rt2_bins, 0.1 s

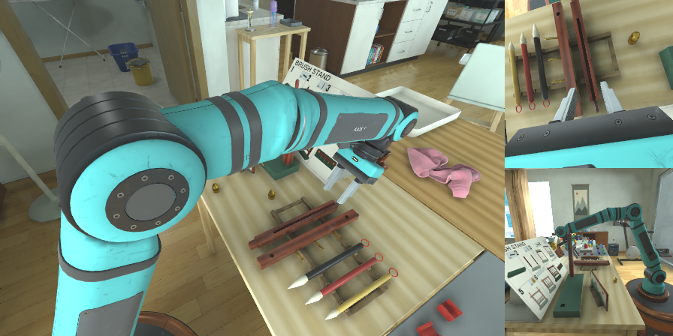R 724 -184 90, -46 20 -86, 40 92 0, 44. Camera 250 -283 571, 58 47 -67, 62 -78 -1

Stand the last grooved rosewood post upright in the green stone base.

0 127 128 126 128 128 128 154
